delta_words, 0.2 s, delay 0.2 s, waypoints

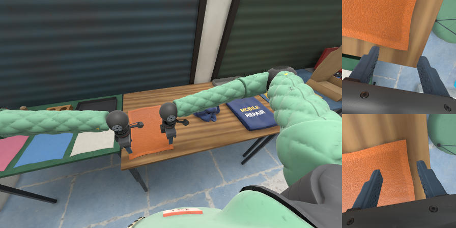R -9 598 385, 0 100 0, 25 0 -97, 54. L -221 596 333, 0 100 0, 25 0 -97, 60. Base. Head -14 46. Camera 1508, 0 72 69, 100 0 0

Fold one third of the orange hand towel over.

R left 1 down 21 away 2 tipaway 0 close 8 L left 1 down 21 tipaway 0 close 13 B500500500
